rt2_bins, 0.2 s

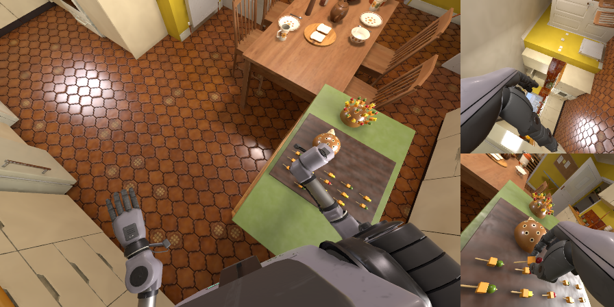R 275 -488 116, -8 -14 -99, 27 -96 12, 1, tips 15 36 123, 22 59 124, 5 45 63, -12 43 55, -28 40 51. L 331 314 261, 68 42 -61, -73 29 -62, 96, tips 15 12 123, 26 -105 124, 5 -106 125, -16 -106 122, -40 -102 103. Base. Camera 209 -19 840, 29 -11 -95, -35 -94 0

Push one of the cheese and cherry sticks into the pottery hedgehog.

0 133 104 136 110 152 130 255 128 128 128 128 128 128 128 128 128 128 128 128 128 128 128 128 128 128 128 128 128 0 128 128 128 128 128 128 128 128 128 128 128 128 128 128 128 128 128 128
